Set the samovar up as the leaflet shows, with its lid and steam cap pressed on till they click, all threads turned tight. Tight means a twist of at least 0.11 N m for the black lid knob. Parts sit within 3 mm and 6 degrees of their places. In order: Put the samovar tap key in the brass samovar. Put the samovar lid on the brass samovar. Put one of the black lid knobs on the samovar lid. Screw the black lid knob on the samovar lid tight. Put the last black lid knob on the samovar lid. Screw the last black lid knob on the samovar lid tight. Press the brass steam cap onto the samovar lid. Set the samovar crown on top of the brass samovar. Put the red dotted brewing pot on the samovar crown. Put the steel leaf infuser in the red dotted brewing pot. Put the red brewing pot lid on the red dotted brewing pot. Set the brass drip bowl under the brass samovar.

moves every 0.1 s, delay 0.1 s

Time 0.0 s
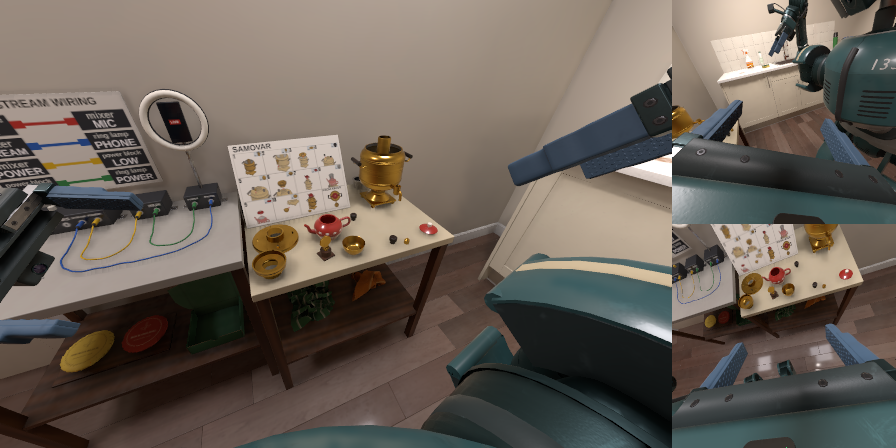C536 R552522304467573560592511537110e621536263 L446536288600507506503538407110e393587234

hold
Re499498490
Re498497475
Re495494465
Re494495462
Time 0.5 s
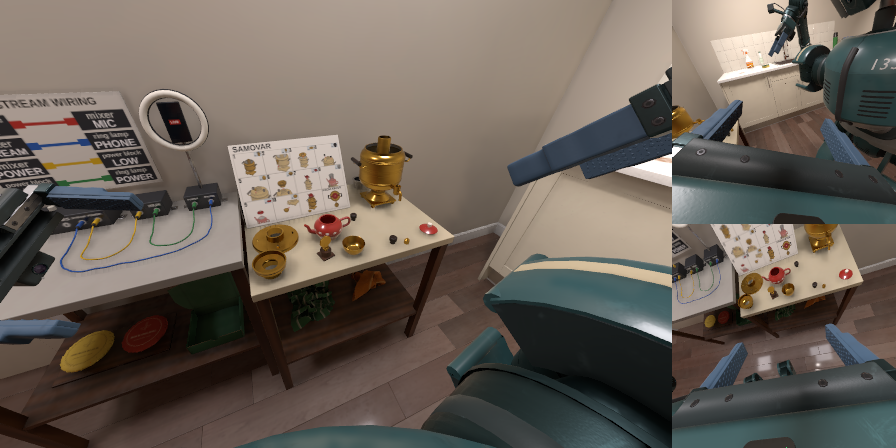C536 R552522304467573560592511537110e621535259 L446536288600507506503538407110e393587234

R500500500e492494464
Re489492465
Re489493467
hold
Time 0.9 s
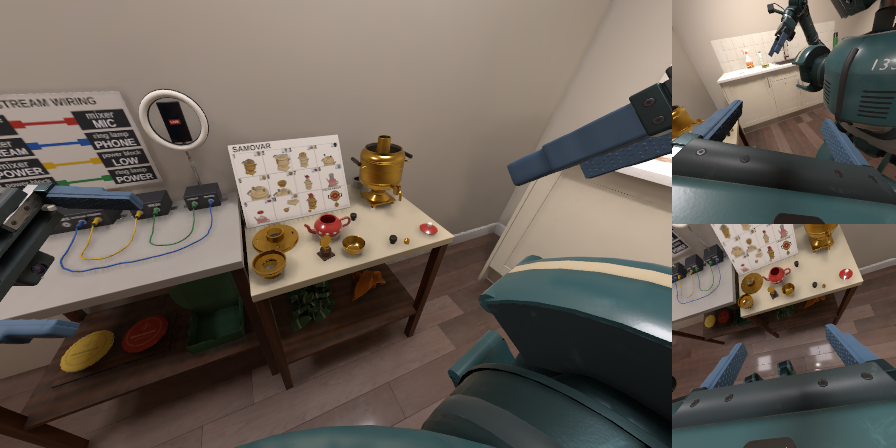C536 R552521304467573560592511537110e618532243 L446536288600507506503538407110e393587234

hold
hold
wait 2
R499500501
R499499505500499499500
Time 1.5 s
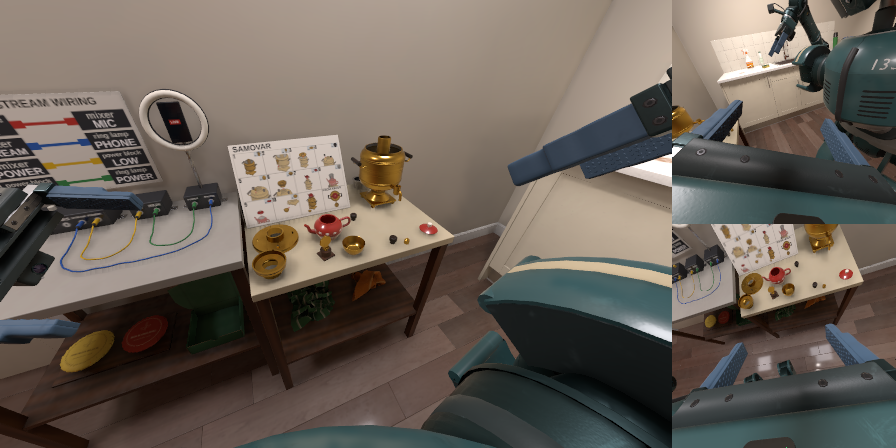C536 R552522304467573560592511537110e616532238 L446536288600507506503538407110e393587234

R499499511501499498500
R498499518501499497500e504490517
R497499524502498496500e506489526
R495499530502497495500e507488533
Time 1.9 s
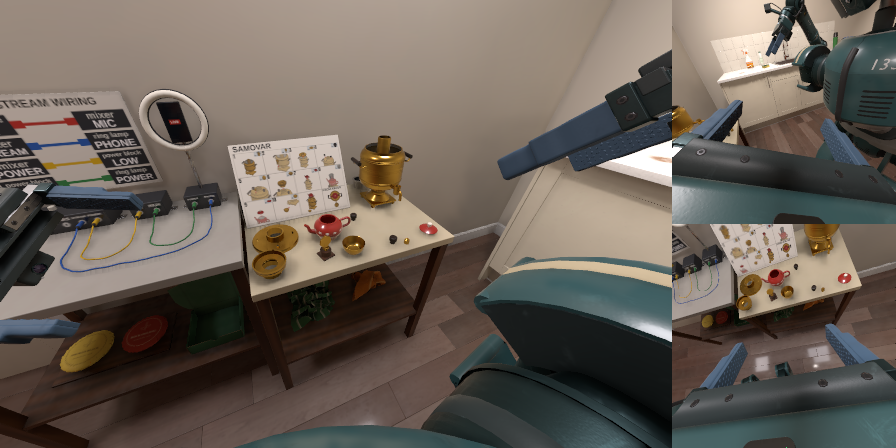C536 R551521308468573560592508539110e617528242 L446536288600507506503538407110e393587234

R492501535503496494500e504485538
R488504540503495494500e503486544
R485506544503495495500e501489549
R481510547504494496500e498494553
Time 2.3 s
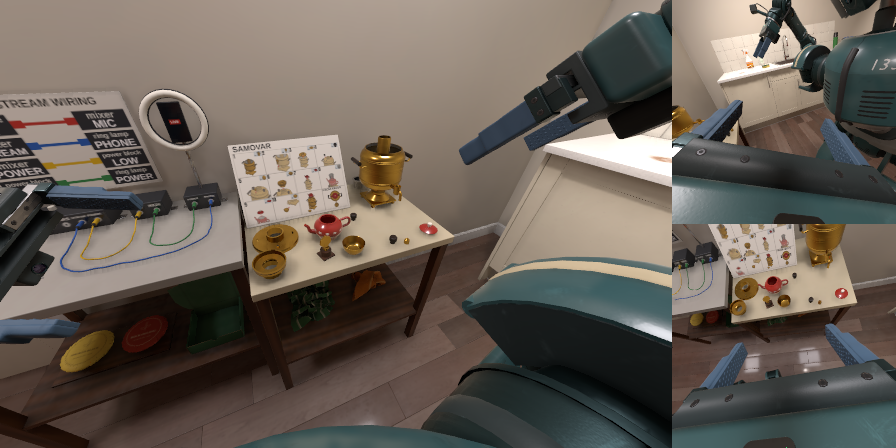C536 R548522323471574561590499544110e619523259 L446536288600507506503538407110e393587234

R477515549504494496500e495499557
R473520549504494497500e492505559
R469526548503493499500e489514559
R467532546503493500500e486520555
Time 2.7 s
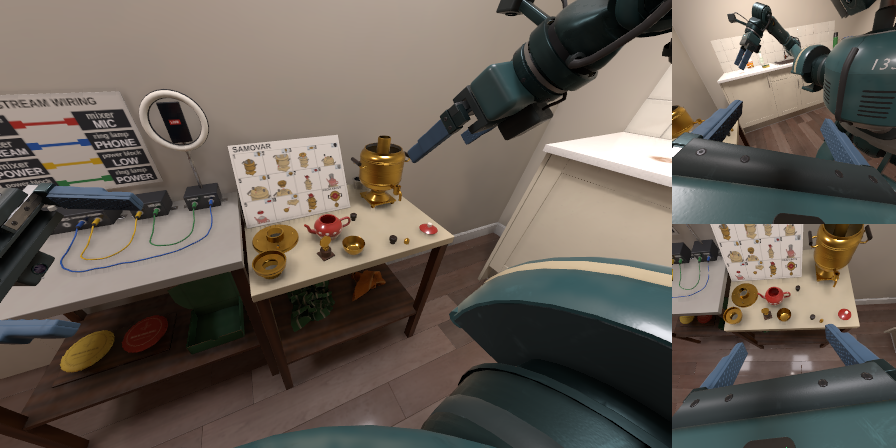C536 R538529344470573561585492552110e616522283 L446536288600507506503538407110e393587234

R466537542502494501500e484527551
R466541537502495502500e481533546
R466545532501495503500
R467548526501496503500
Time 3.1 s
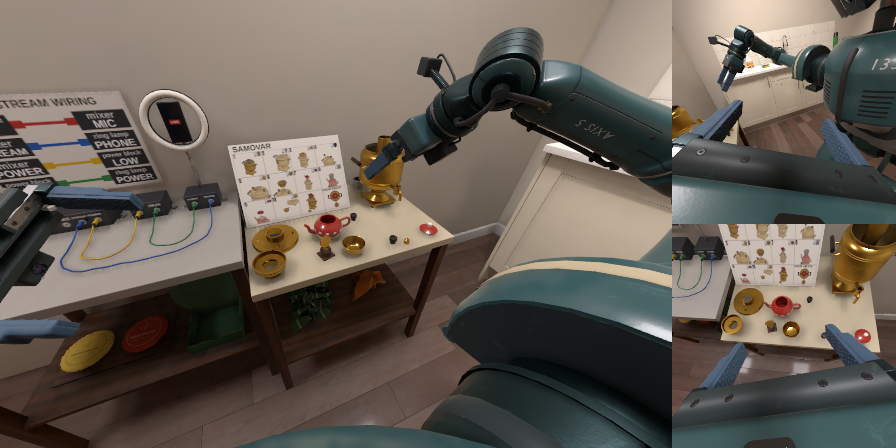C536 R524545362464572560580491559110e609533305 L446536288600507506503538407110e393587234

R470548520501497504500e482542522
R473547514500498504500e483541516
R477545510499499504500e484541510
R480541506e486536506
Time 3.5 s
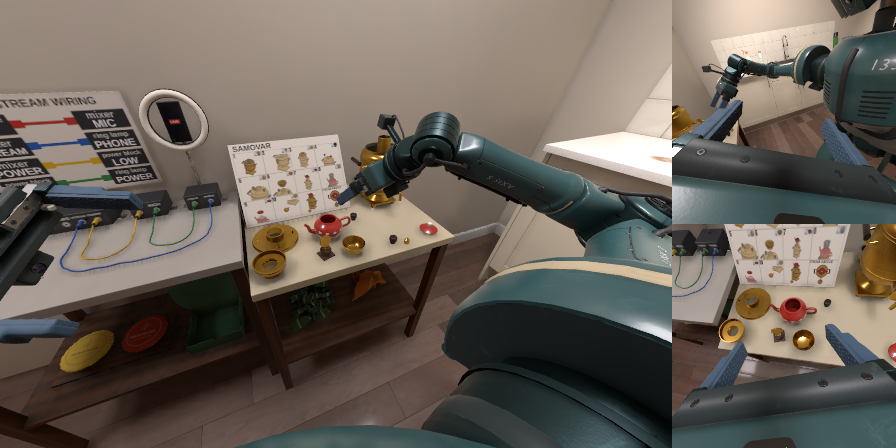C536 R511565371458570558577495563110e602551316 L446536288600507506503538407110e393587234

R484536503500500503500e489532501
R487530501499500503500e490528499
R490525500e492523498
R493518499500500501500e495516497
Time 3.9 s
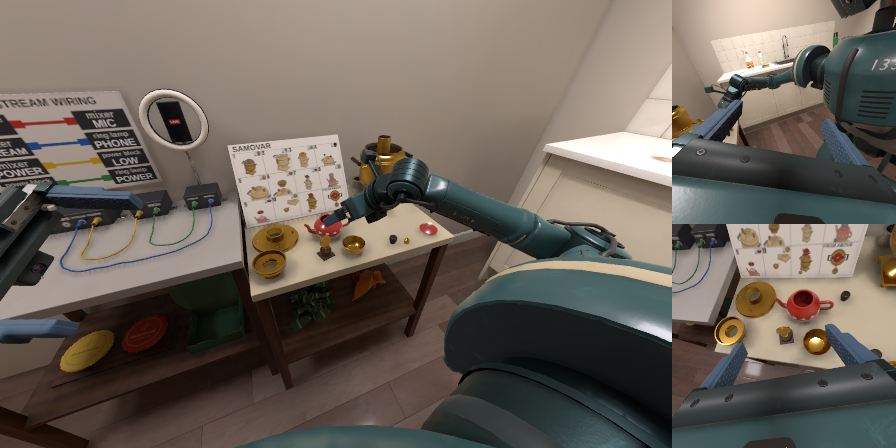C536 R504582372454569557577499564110e596566317 L446536288600507506503538407110e393587234

R496511499500500501500
R499504499
hold
hold
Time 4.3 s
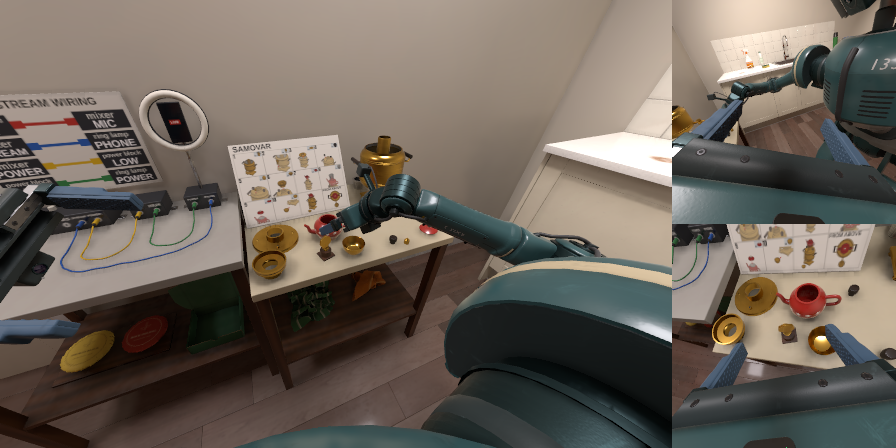C536 R502587372453568556577500564110e595570316 L446536288600507506503538407110e393587234

R499508501500501500460
R498517501500501500460
R497525502499500500460
R496527504499500501460
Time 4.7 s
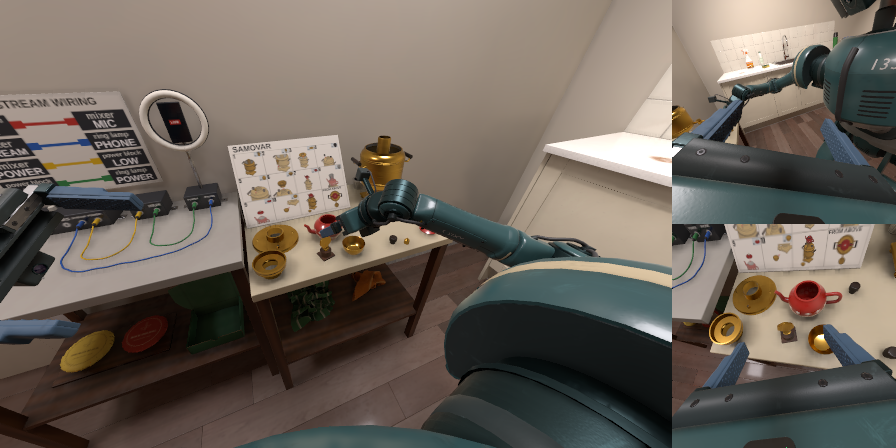C536 R501591372454568557578500563100e595572316 L446536288600507506503538407110e393587234

R494522507500500501467
R493515507
R495509507
R497506505
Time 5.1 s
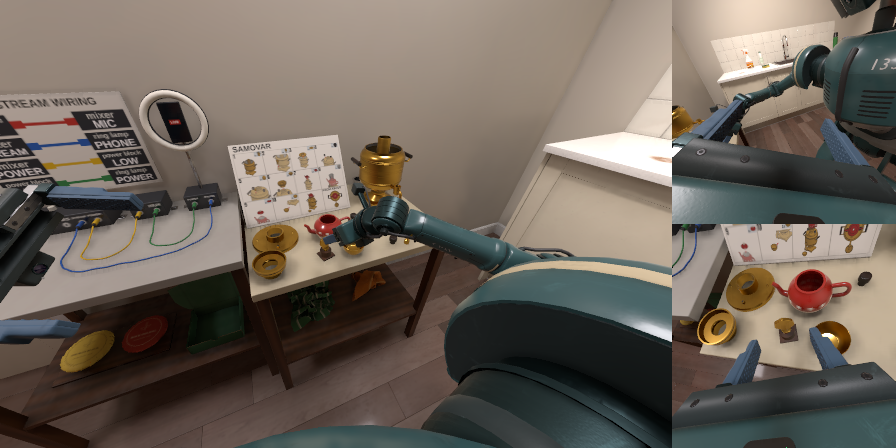C536 R499600375453568556577501563064e592577315 L446536288600507506503538407110e393587234

R498503503
R498501501
hold
hold
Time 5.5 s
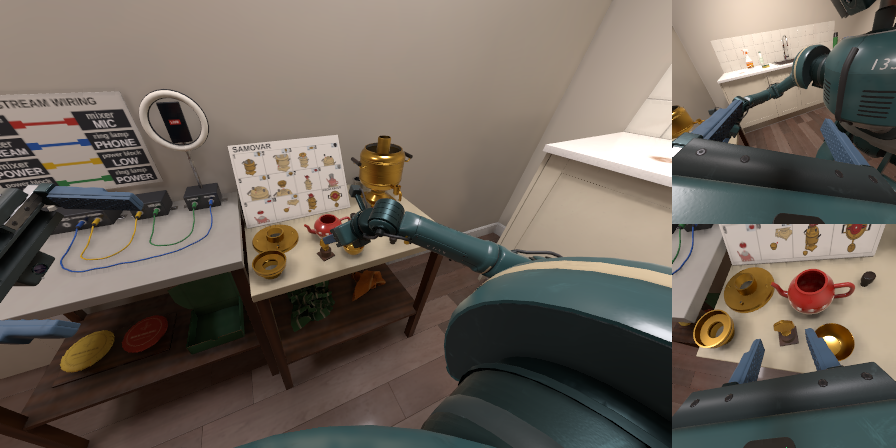C536 R498602376453568556577501563058e591579315 L446536288600507506503538407110e393587234

hold
R499505499500503499500
R496509499500505498500
R493513504
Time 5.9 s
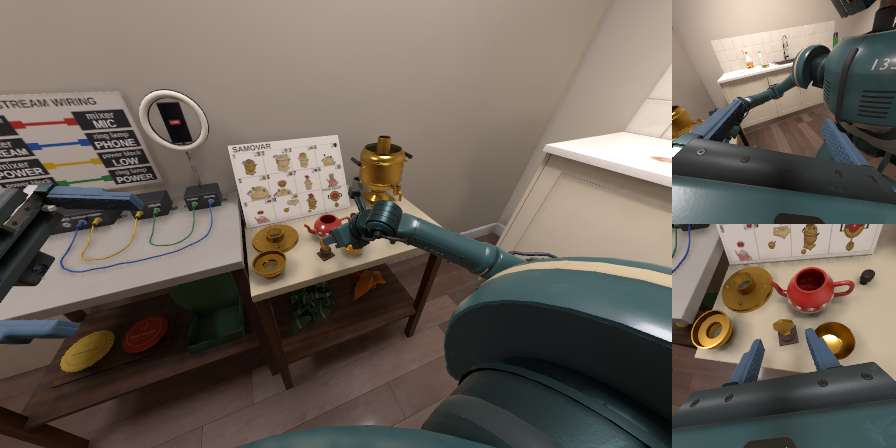C536 R497603376456569558579500561058e590580315 L446536288600507506503538407110e393587234

R491515511500502499500
R489517514500501500500
R489516515
R490515513
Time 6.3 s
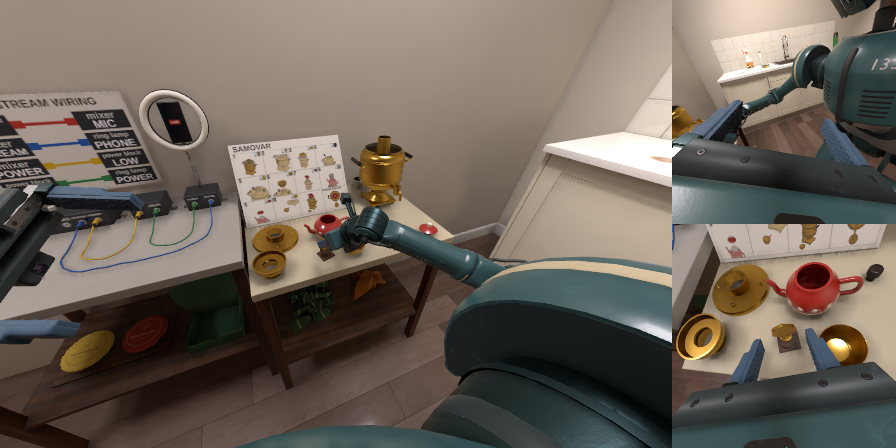C536 R493610380458569559581499559058e584585316 L446536288600507506503538407110e393587234

R492512511
R494509508
R496506506
hold
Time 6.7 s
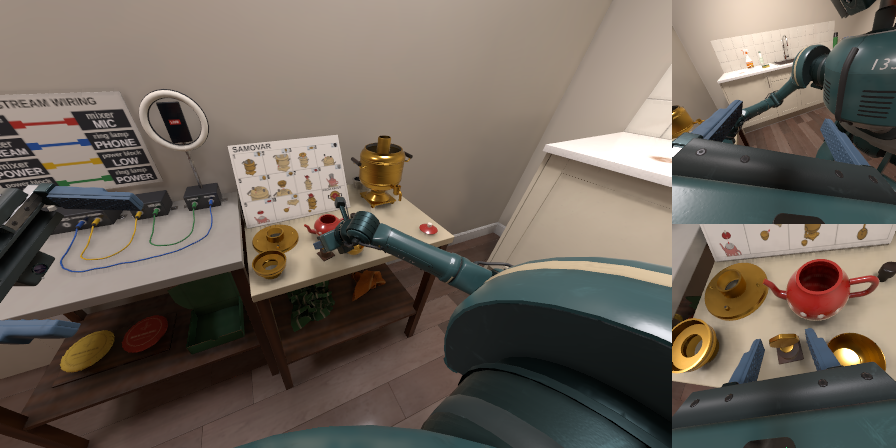C536 R490615385458569559581499559058e579589317 L446536288600507506503538407110e393587234

hold
hold
R500500500500500500495
hold
hold
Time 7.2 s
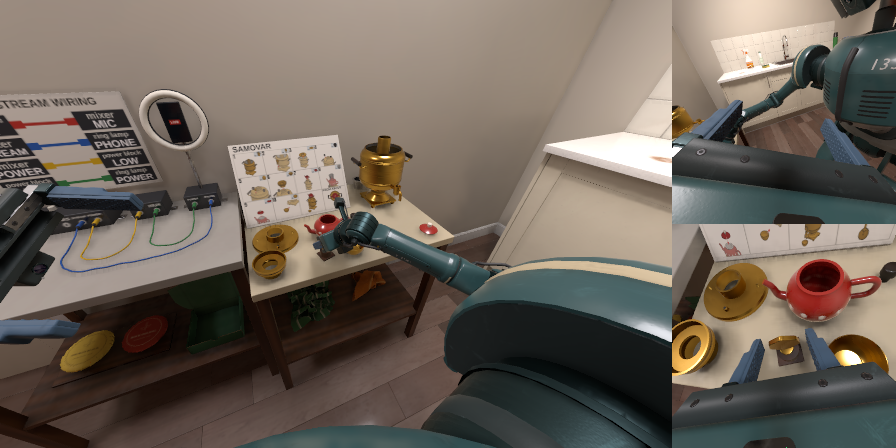C536 R490615385458569559581499559057e578589317 L446536288600507506503538407110e393587234

R500500500500500500495
hold
R500500500500500500495
hold
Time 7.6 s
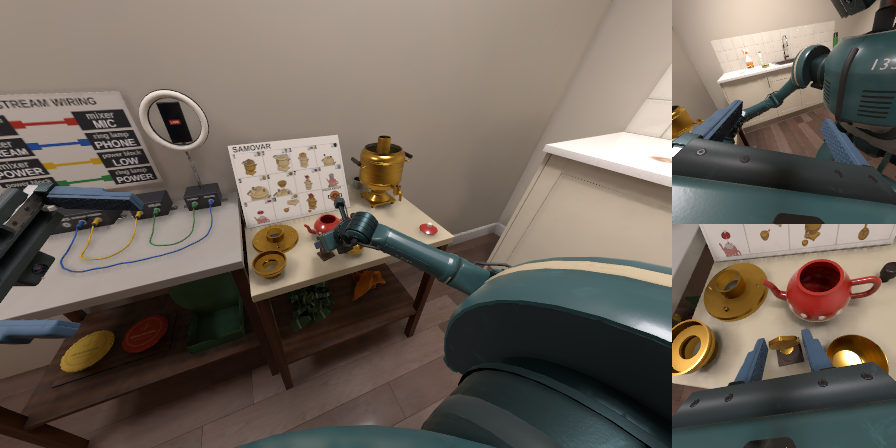C536 R490615385458569559581499559048e578589317 L446536288600507506503538407110e393587234

R500500500500500500495
hold
R500500500500500500495
hold
R500500500500500500495
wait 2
R500490500
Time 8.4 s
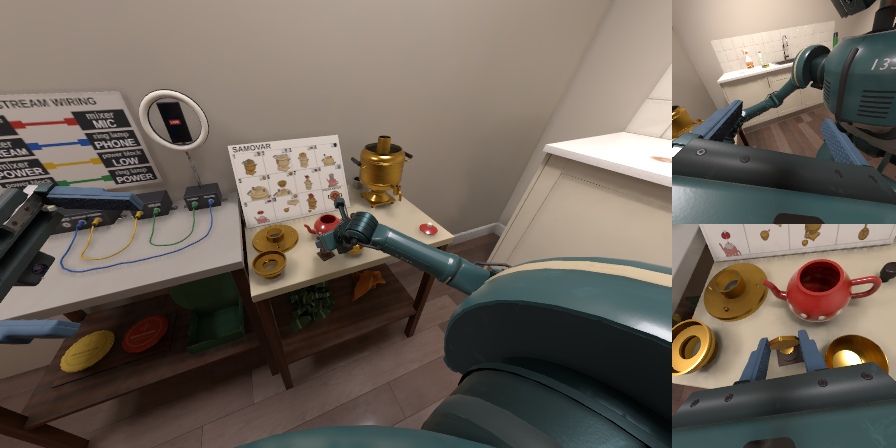C536 R490615385458569559581499559040e578589317 L446536288600507506503538407110e393587234

R502478501
R507470506
R514469512500501500500
R525474522500503500500
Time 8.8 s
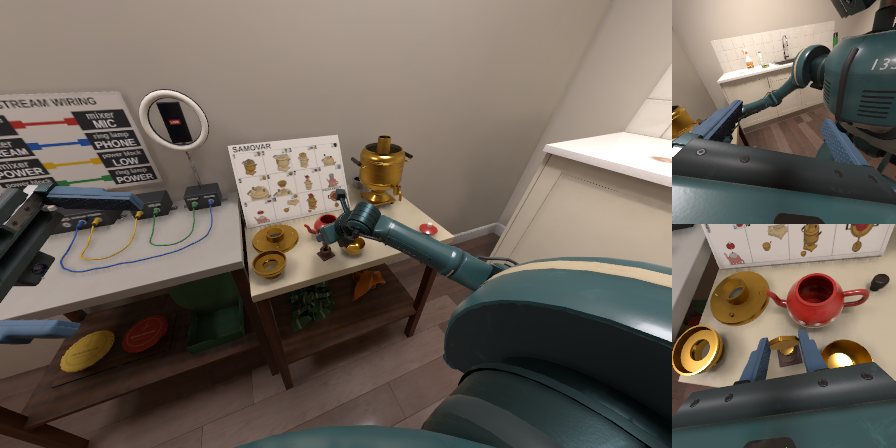C536 R491608386458569559581499559040e579586319 L446536288600507506503538407110e393587234

R534480531500505500500
R539484535500505500500
R539484535501505500500
R539484535501505500500
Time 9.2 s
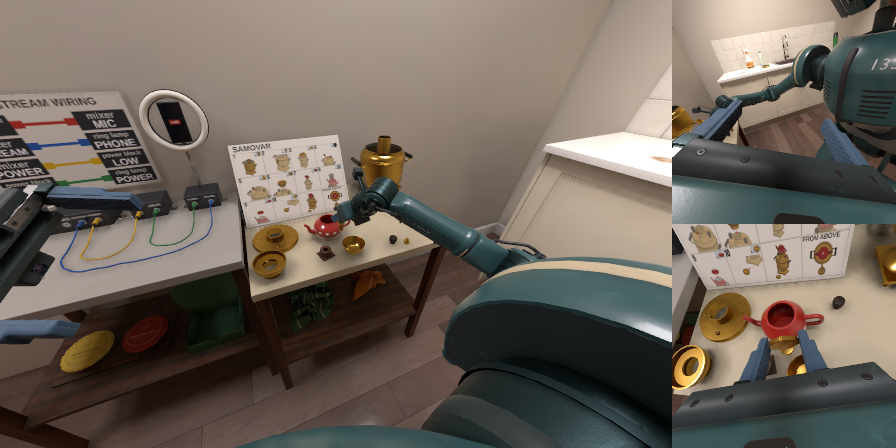C536 R504598398461569561584499554040e584579321 L446536288600507506503538407110e393587234

R539484535500504500500
R540484536500504500500
R539483536501505500500
R539483535501505500500
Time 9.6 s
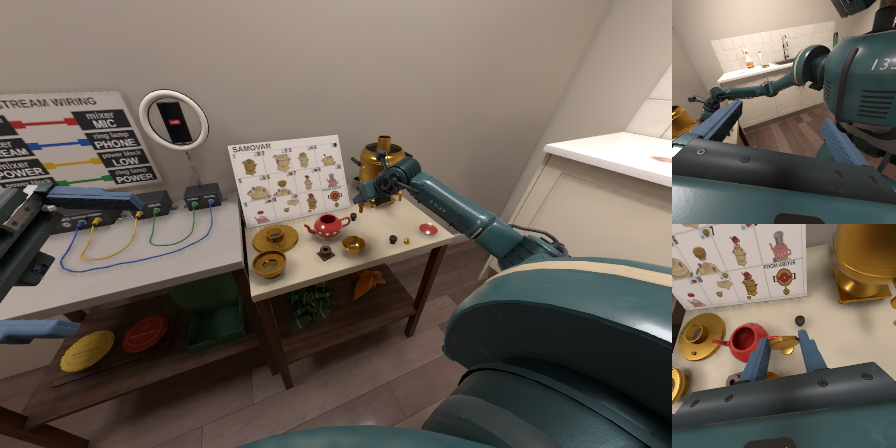C536 R521592413465569563587499549040e587572322 L446536288600507506503538407110e393587234

R540484535500505500500
R540484535500505500500
R539484535500505500500
R537484534501505500500
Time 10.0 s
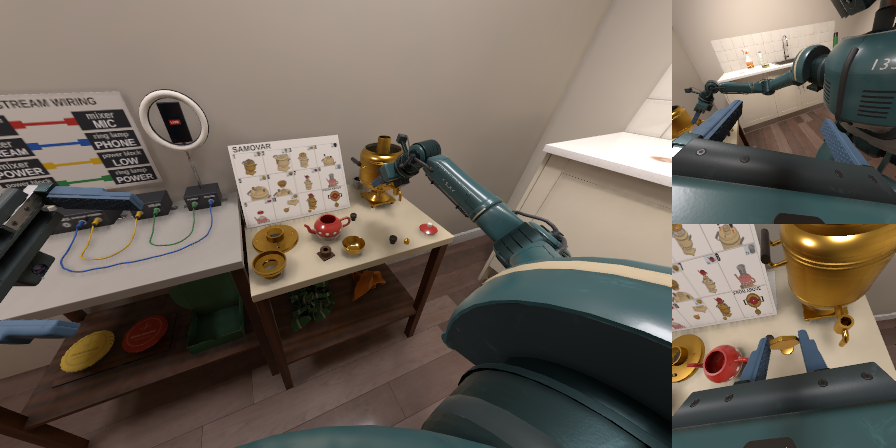C536 R538585428470569566590499543040e584568326 L446536288600507506503538407110e393587234

R535486533501505499500
R530490528501504499500
R523494521500503500500
R512501511
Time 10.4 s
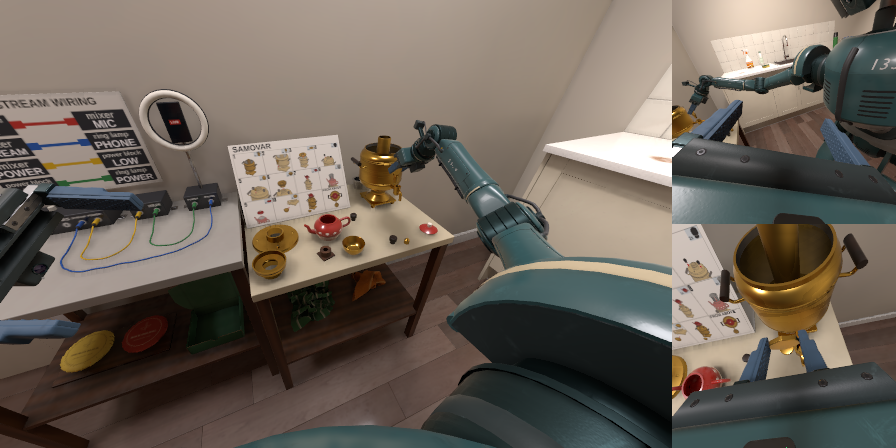C536 R553579442474569568593499537040e576561333 L446536288600507506503538407110e393587234

R504507504
R500507501
R500504500
hold
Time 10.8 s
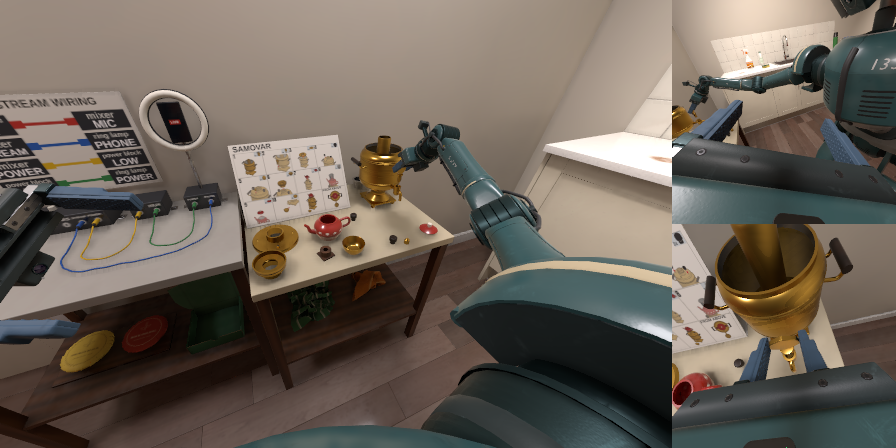C536 R557580445475569568593499536040e574560335 L446536288600507506503538407110e393587234

R500501500
hold
hold
hold
R499501499
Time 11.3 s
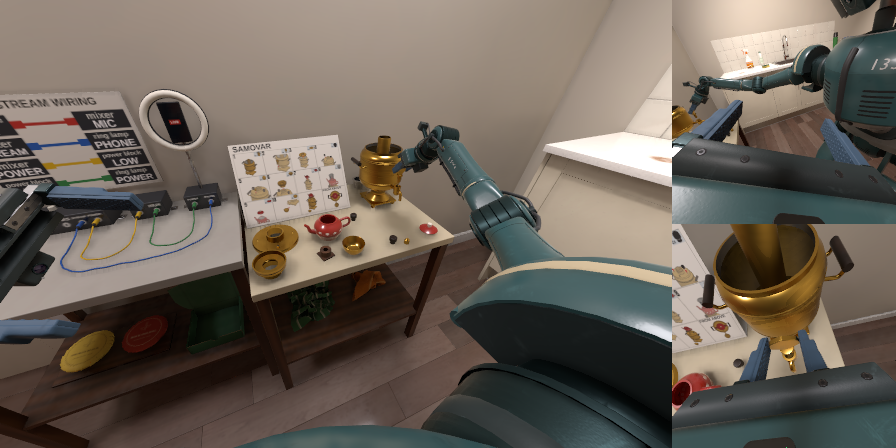C536 R557581445475569568593499536040e574560335 L446536288600507506503538407110e393587234

R498503499500501499500
R499504499
R499505499
R500506500
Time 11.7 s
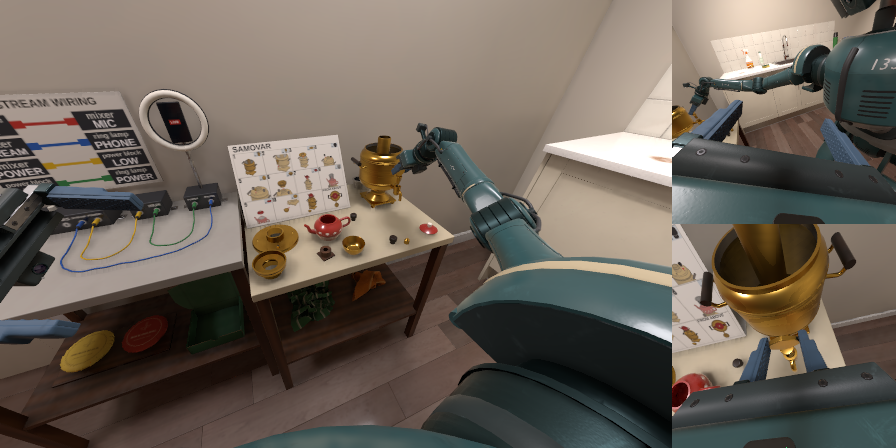C536 R556582445476569568594498535040e574561334 L446536288600507506503538407110e393587234

R500506500
R500505500
R500505500
R500506500
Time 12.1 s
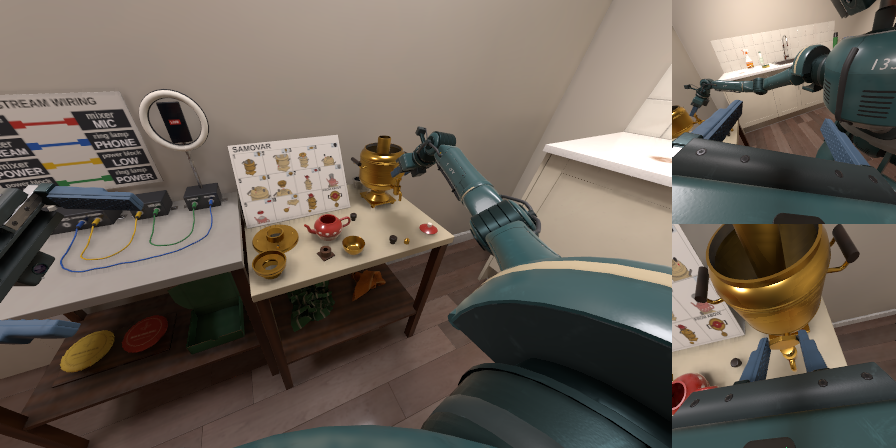C536 R556585445476569568594498535040e574562334 L446536288600507506503538407110e393587234

R500506500
R500506500
R500506500
R500506500
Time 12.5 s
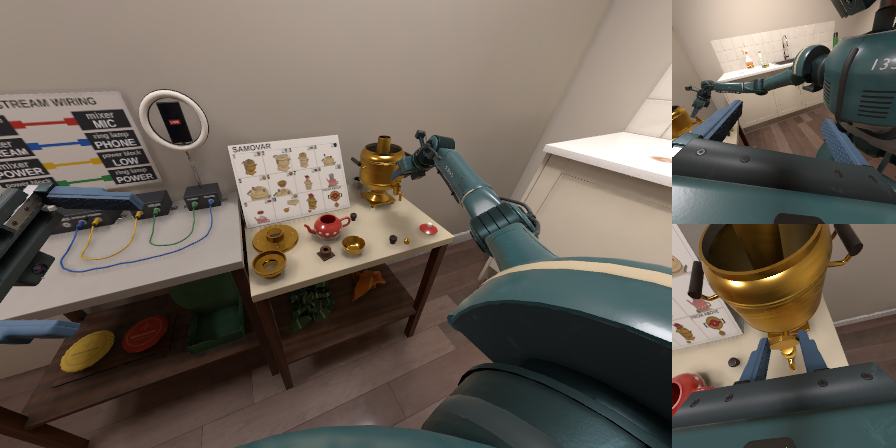C536 R556588445476569568594498535040e574563333 L446536288600507506503538407110e393587234

R500505500
R500505500
R500506500
R500505500
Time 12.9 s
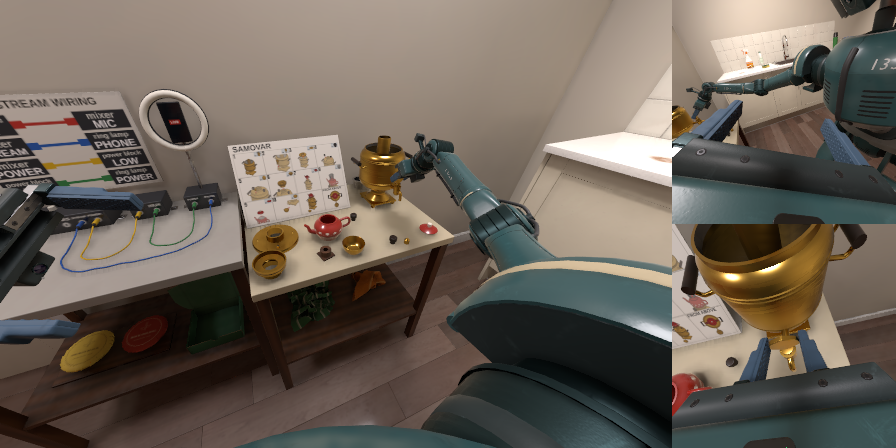C536 R556590445476569568594498535040e574564333 L446536288600507506503538407110e393587234

R500503500
hold
hold
hold
R500500500500500500510 L495502498498497501500
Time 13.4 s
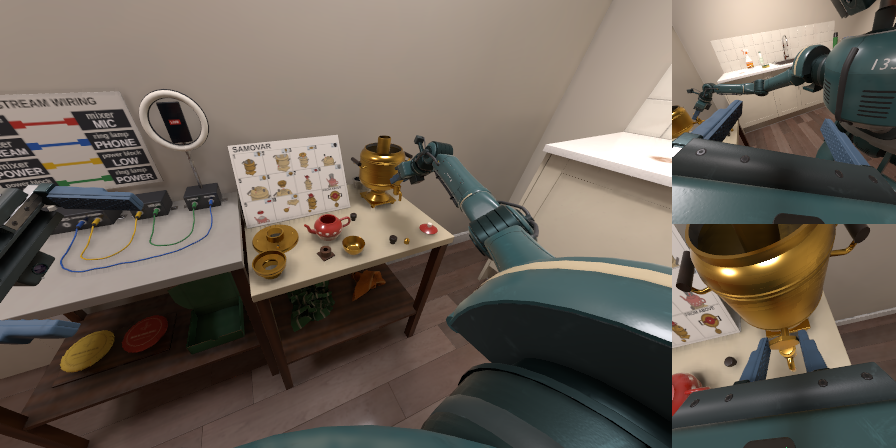C536 R556591445476569568594498535040e574564333 L446536288600507506503538407110e393587234

R500499499 L490504496496494501500
R502493494 L485506494495491502500
R504486487 L482508493494489502500
R500484481 L479509492493486503500
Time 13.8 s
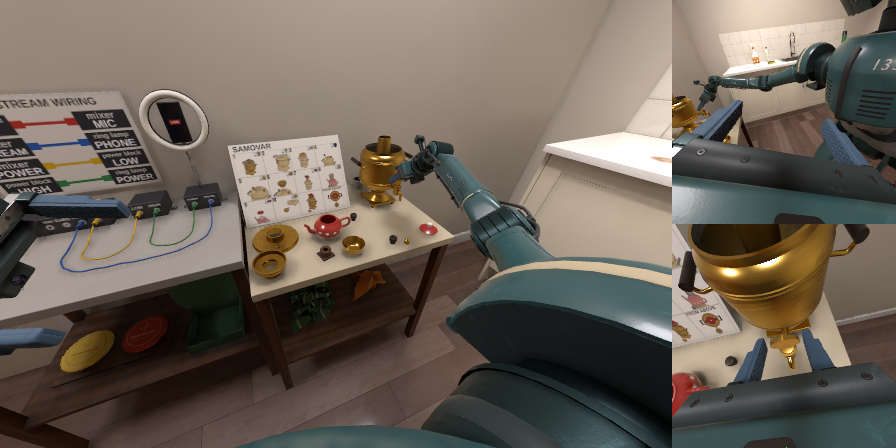C536 R556590444476569568594498535050e576564332 L443537287599509514510533406110e391588229

R492487477 L476510491492485503500
R480495474e518507486 L473512490491484503500
R469502471499500500500 L471513489490482504500
R462505469 L470513489489482504500
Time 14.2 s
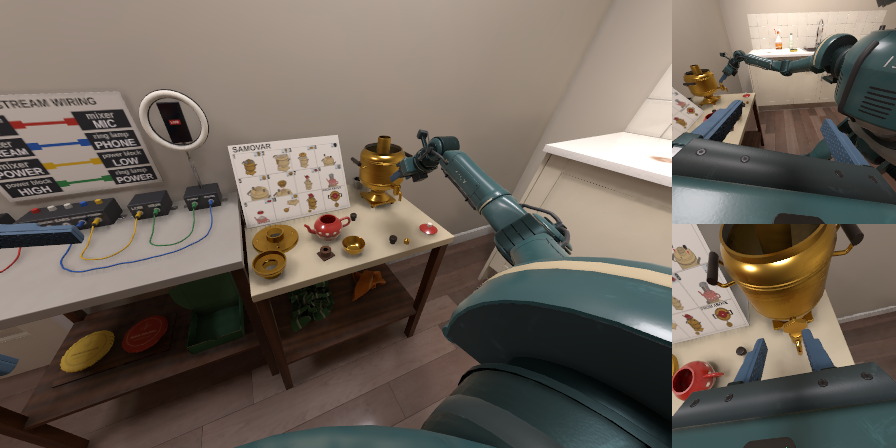C536 R553585434476569568594498535050e585566327 L432542283593516534530523407110e386587213

R460505467 L470513489490482504500
R459506467 L469513489490482504500
R459506467 L469513488490482504500
R459506467 L469514488490482504500
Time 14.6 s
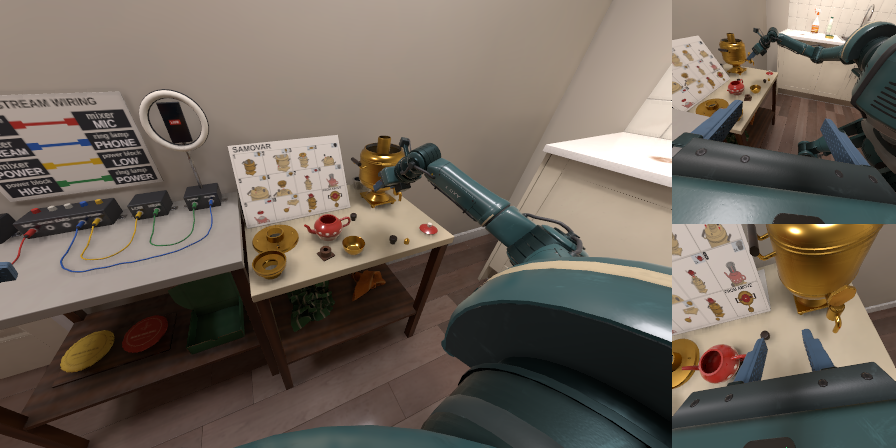C536 R536587421476569569594498534050e589568323 L419548278579528554553512416110e383583194

R459505468 L469514487490482504500
R460505468 L468513487489482503500
R459505468 L468513487489481503500
R460505468 L468514486490481504500e507496478
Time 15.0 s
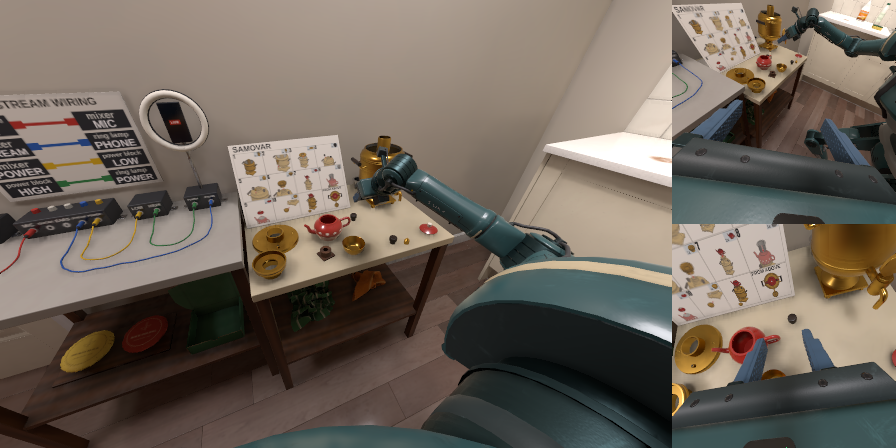C536 R519589406476569568594498534050e587573323 L406553272561541568573503432110e384578178

R460506467 L468514486490482504500
R460506467 L468513486490482504500
R459505468 L469513486490482504500
R460505468 L472512486490484504500
